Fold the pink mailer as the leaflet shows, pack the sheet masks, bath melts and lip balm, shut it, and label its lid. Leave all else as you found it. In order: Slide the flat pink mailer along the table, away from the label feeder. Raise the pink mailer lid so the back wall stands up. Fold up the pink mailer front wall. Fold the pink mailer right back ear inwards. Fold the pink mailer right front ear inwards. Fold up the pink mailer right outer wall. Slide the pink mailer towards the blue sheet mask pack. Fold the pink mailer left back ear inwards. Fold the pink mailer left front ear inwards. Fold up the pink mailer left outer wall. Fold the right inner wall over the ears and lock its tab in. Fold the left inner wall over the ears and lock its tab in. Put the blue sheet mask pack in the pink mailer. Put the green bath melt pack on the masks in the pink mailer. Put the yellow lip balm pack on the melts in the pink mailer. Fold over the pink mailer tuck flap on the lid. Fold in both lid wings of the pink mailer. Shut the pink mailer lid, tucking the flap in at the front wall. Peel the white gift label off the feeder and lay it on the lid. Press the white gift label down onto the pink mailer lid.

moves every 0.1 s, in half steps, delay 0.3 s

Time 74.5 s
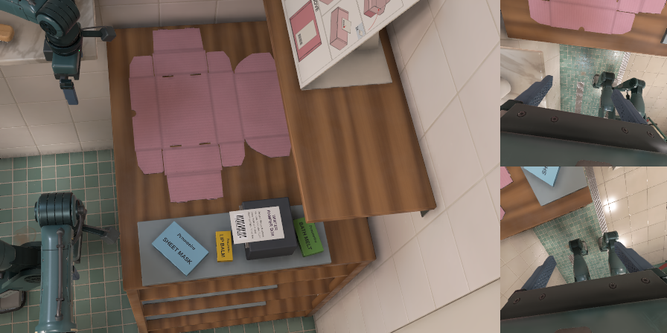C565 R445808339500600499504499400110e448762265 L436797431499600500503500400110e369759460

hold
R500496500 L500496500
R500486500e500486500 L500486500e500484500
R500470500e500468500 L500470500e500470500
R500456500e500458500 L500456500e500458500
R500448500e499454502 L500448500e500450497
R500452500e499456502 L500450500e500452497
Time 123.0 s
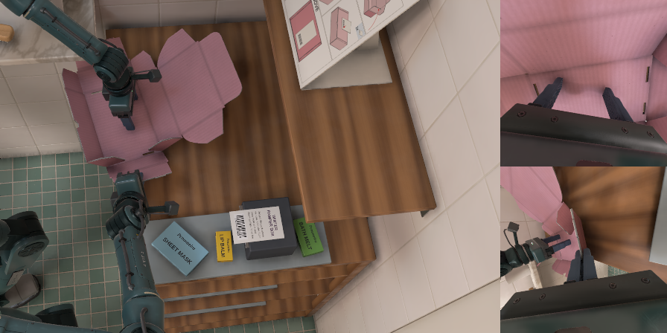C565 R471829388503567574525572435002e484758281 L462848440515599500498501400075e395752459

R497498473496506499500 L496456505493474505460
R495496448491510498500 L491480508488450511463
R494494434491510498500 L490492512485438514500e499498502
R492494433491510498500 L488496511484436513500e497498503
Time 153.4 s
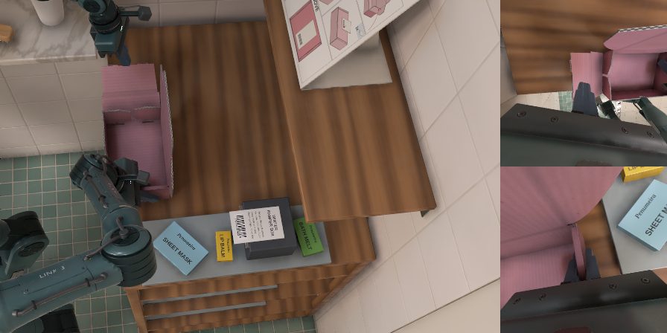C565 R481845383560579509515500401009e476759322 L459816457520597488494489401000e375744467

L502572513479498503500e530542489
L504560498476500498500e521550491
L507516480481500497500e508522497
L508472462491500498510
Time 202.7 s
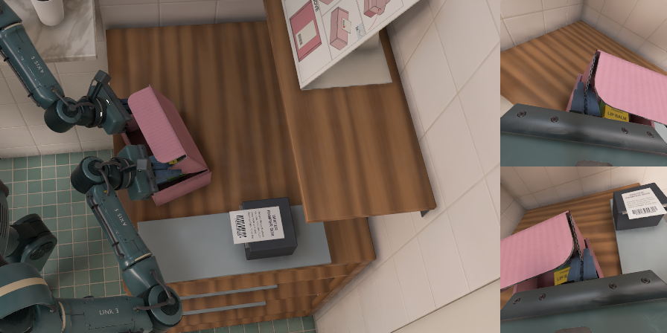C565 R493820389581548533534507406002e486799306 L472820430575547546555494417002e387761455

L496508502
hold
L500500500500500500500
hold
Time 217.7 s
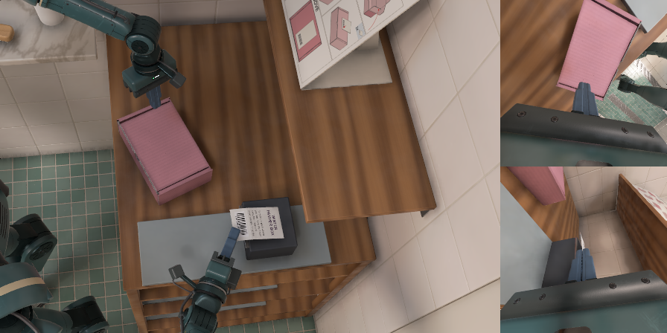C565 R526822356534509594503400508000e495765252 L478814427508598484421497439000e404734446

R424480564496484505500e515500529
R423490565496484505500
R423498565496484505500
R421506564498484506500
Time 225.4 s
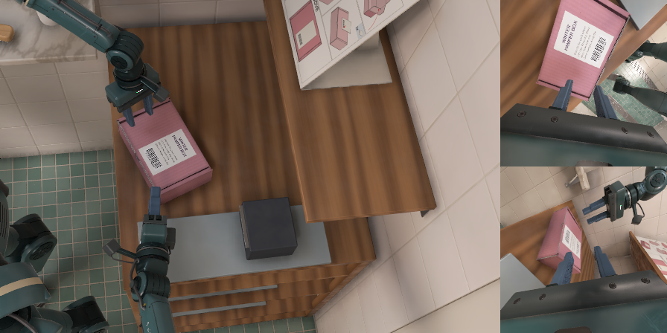C565 R481812372496520598511403521040e497762254 L469817422509598485423497436040e400731447

hold
hold
L500502500
hold
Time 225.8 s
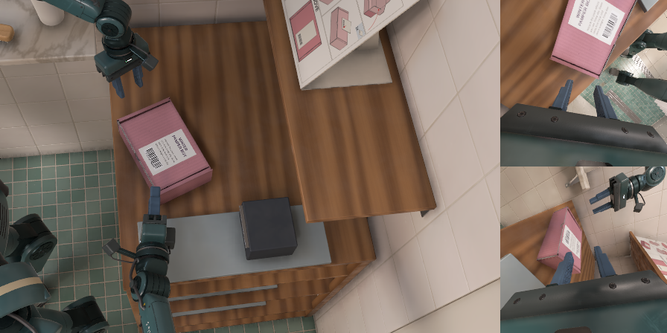C565 R481812372496520598510403521040e497763254 L463812435509598485423497436040e389730453

hold
hold
hold
hold
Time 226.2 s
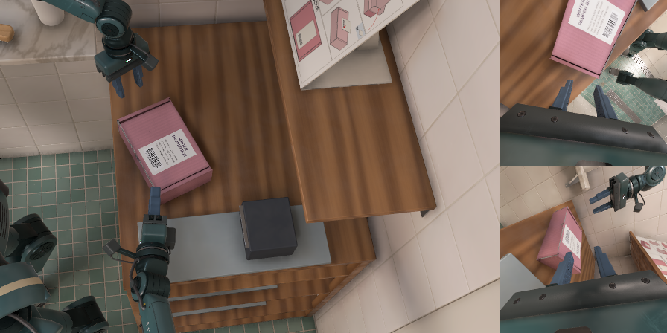C565 R481812372496520598511403521040e497763254 L463812435508599485423497436040e389730453

hold
hold
hold
hold
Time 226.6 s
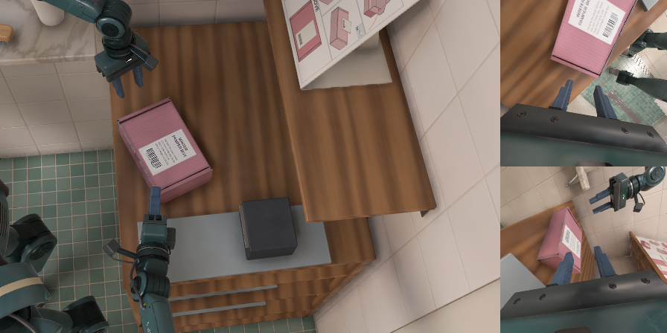C565 R481812372496520598511403521040e497763254 L463812435508599485423497436040e389730453

done
